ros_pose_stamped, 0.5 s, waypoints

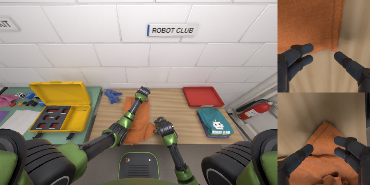R 347 -144 75, 3 14 -99, -97 24 1, 36, tips 0 -27 145, 12 26 146, -12 26 147. L 641 -77 79, 10 -11 -99, 98 -18 12, 36, tips 0 27 145, 12 -26 146, -12 -26 147. Base. Head 0 52. Camera 108 -1 856, 61 0 -79, 0 -100 0
right_pose: {position: {x: 0.3468, y: -0.1438, z: 0.0750}, orientation: {x: -0.614, y: 0.786, z: 0.046, w: 0.053}}
right_gripper: {position: 0.0359}
right_thumb: {thumb_x: 0.0000, thumb_y: -0.0271, thumb_z: 0.1453}
right_index: {index_x: 0.0115, index_y: 0.0259, index_z: 0.1462}
right_middle: {middle_x: -0.0115, middle_y: 0.0258, middle_z: 0.1466}
left_pose: {position: {x: 0.6407, y: -0.0772, z: 0.0789}, orientation: {x: 0.770, y: 0.634, z: 0.001, w: 0.074}}
left_gripper: {position: 0.0363}
left_thumb: {thumb_x: 0.0000, thumb_y: 0.0273, thumb_z: 0.1455}
left_index: {index_x: 0.0115, index_y: -0.0261, index_z: 0.1465}
left_middle: {middle_x: -0.0115, middle_y: -0.0262, middle_z: 0.1465}
base: {forward: 0.0000, left: 0.0000, turn_left: 0.000}
head: {pan: 0.001, tilt: 0.908}

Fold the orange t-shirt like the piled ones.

right_pose: {position: {x: 0.3479, y: -0.1305, z: 0.0220}, orientation: {x: -0.659, y: 0.750, z: 0.042, w: 0.036}}
right_thumb: {thumb_x: 0.0000, thumb_y: -0.0272, thumb_z: 0.1453}
right_index: {index_x: 0.0115, index_y: 0.0260, index_z: 0.1461}
right_middle: {middle_x: -0.0115, middle_y: 0.0259, middle_z: 0.1465}
left_pose: {position: {x: 0.6503, y: -0.0932, z: 0.0186}, orientation: {x: 0.814, y: 0.580, z: 0.004, w: 0.012}}
left_gripper: {position: 0.0365}
left_thumb: {thumb_x: 0.0000, thumb_y: 0.0273, thumb_z: 0.1454}
left_index: {index_x: 0.0115, index_y: -0.0264, index_z: 0.1464}
left_middle: {middle_x: -0.0115, middle_y: -0.0263, middle_z: 0.1464}
base: {forward: 0.0001, left: 0.0000, turn_left: 0.000}
head: {pan: 0.001, tilt: 0.909}
